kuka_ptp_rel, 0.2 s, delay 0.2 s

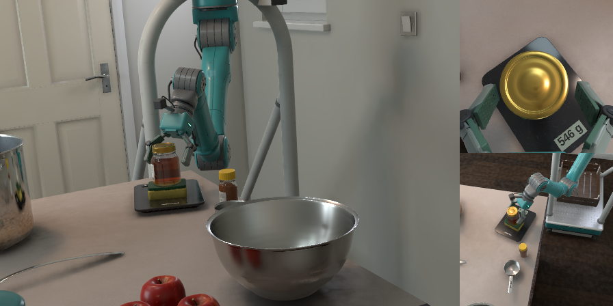R joints 32 36 102 -13 -100 -166, 897 -427 1009, 40 -50 -77, -78 -62 0, 96. Camera 2477 -962 1436, -89 40 -24, 42 90 -7

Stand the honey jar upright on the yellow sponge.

PTP_REL {A1 -0.89, A2 1.03, A3 4.13, A4 -0.97, A5 -5.14, A6 -0.79}
